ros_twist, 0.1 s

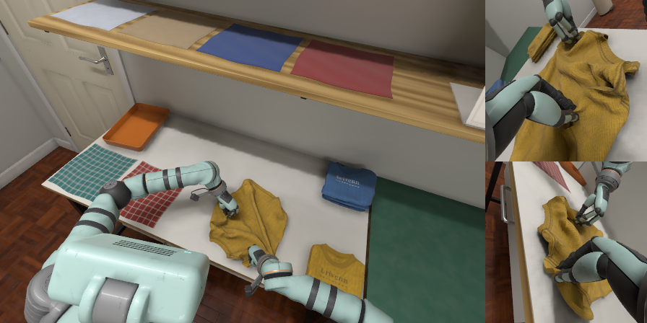R 429 -102 818, 5 5 -100, 74 67 7, 0, tips 11 33 106, 19 43 106, 3 43 106. L 555 43 820, 0 0 -100, 11 99 0, 0, tips 13 -31 105, 18 -43 106, 3 -41 106. Base. Camera 118 -149 1641, 64 22 -74, 38 -92 5

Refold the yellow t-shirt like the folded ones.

right_twist: {linear: {x: 0.004, y: -0.003, z: 0.037}, angular: {x: 0.00, y: 0.00, z: 0.00}}
right_gripper: {position: 0.000}
right_thumb: {thumb_x: 0.000, thumb_y: 0.000, thumb_z: 0.000}
right_index: {index_x: 0.000, index_y: 0.000, index_z: 0.000}
right_middle: {middle_x: 0.000, middle_y: 0.000, middle_z: 0.000}
left_twist: {linear: {x: -0.002, y: 0.008, z: 0.041}, angular: {x: 0.00, y: 0.00, z: 0.00}}
left_gripper: {position: 0.000}
left_thumb: {thumb_x: 0.000, thumb_y: 0.000, thumb_z: 0.000}
left_index: {index_x: 0.000, index_y: 0.000, index_z: 0.000}
left_middle: {middle_x: -0.007, middle_y: 0.009, middle_z: 0.005}
cmd_vel: {linear: {x: 0.000, y: 0.000}, angular: {z: 0.00}}
